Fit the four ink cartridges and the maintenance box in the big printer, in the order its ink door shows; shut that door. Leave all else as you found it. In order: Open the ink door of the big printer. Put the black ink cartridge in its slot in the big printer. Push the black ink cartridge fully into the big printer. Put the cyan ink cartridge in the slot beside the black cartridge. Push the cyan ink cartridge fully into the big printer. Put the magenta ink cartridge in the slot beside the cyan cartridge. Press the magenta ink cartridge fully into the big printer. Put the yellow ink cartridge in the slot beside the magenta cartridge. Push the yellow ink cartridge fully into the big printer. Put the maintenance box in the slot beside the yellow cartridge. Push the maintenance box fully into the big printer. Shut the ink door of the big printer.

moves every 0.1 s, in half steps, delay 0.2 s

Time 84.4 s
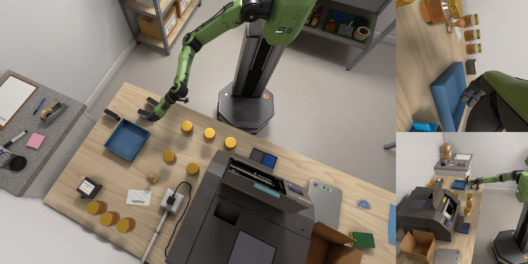C569 R430767382433570524464498407074t515502625i522591626m504591625r487592621e488722464

hold
hold
R500498498
hold
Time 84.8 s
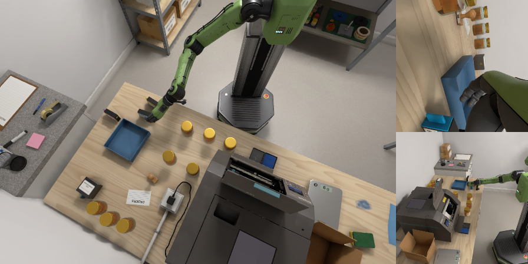C569 R428772384434571525464500407074t515502625i522591626m504591625r487592621e488723464

R498502500t500503500i499498500m500496500r500495500
R489522502498500498500t500511500i499490500m500488500r500487500
R481542504499500496500m500488500
R476546508499498496500t500510500i500491500m500495500r500495500
R478540508498498498500t500503500i500497500m500497500r500497500
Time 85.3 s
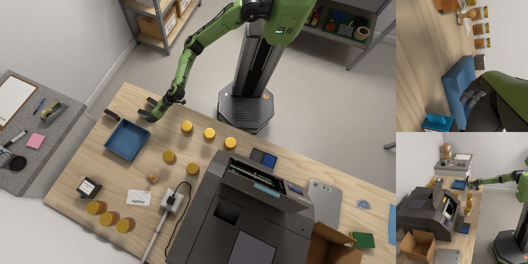C569 R427774384434571525464500407067t515505625i521588626m504586625r487587621e489723463

R478534508498500498500t500502500i500497500
R480528508498500498500i500498499
R489516504t500511498i500492498m500496499
Rt500503499i500497499m500498499
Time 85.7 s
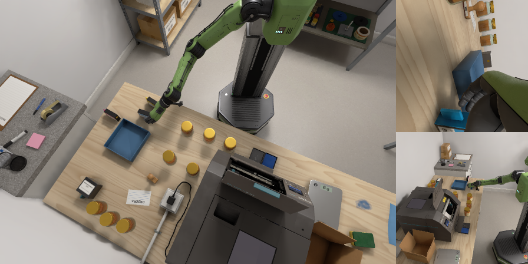C569 R421784385437574524465500406050t515514625i521579626m504579625r487579621e491726459

Rt499500500i500502500m500501500
Rm500502501
Rt500503501i500497501m500496501r500496500
Rt500512500i500489500m500488500r500488500
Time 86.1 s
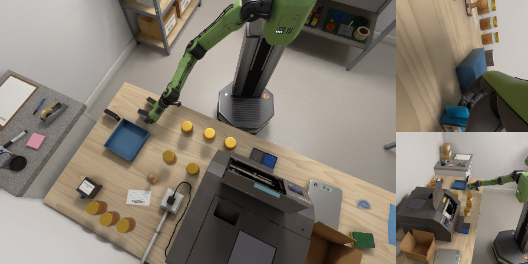C569 R420785386437574523465500406042t515518624i521575625m504577625r487579621e491726459

Rt500512500i500488500m500487500r500488500
R500500502t500512500i500487500m500487500r500488500
Rt500508500r500492500
R500500500t501510497i500496498m500498498r500496500
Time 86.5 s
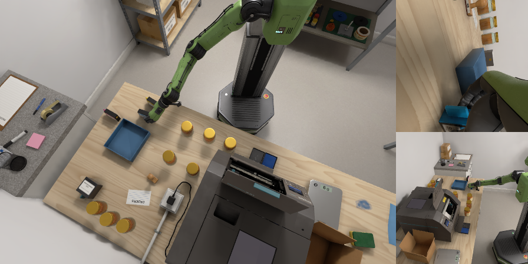C569 R420785386437574523465500406027t515526625i521568625m504568626r487569622e491726459

Rt503523491i500492496m500497496r501497499
Rt504532486i500487494m500494495r501496499
R500496500t503529488
R500472500499500504500t502529489i499482494m501490497r500495498
